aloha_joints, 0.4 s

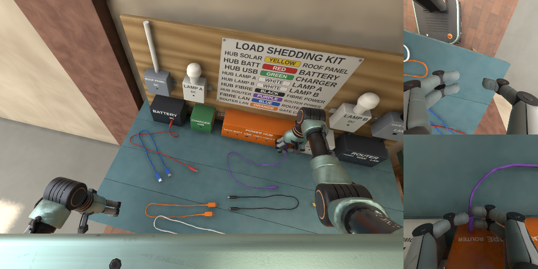R joints 23 15 57 14 -83 -86, 514 -367 35, -3 1 -100, 21 98 0, 3, tips 0 -11 128, 12 7 130, -12 10 131. L joints -32 33 119 27 -83 -75, 254 342 77, 0 0 -100, 0 100 0, 36, tips 0 27 130, 12 -26 131, -12 -26 130. Torso joints 910. Base. Head 0 58. Camera 117 2 817, 52 0 -85, 0 -100 0
[-0.560, 0.568, 2.080, 0.477, -1.454, -1.306, 0.29, 0.000, 0.027, 0.130, 0.012, -0.026, 0.131, -0.012, -0.026, 0.130, 0.402, 0.259, 0.998, 0.244, -1.450, -1.504, 0.02, 0.000, -0.011, 0.128, 0.012, 0.007, 0.130, -0.012, 0.010, 0.131, 0.910, 0.000, 0.000, 0.000, 0.001, 1.020]

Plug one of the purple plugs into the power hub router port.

[-0.552, 0.560, 2.076, 0.473, -1.461, -1.311, 0.29, 0.000, 0.028, 0.130, 0.012, -0.026, 0.131, -0.012, -0.026, 0.130, 0.455, 0.256, 0.928, 0.235, -1.420, -1.518, 0.00, 0.000, 0.007, 0.116, 0.012, -0.008, 0.120, -0.012, -0.007, 0.120, 0.910, 0.000, 0.000, 0.000, -0.001, 1.018]
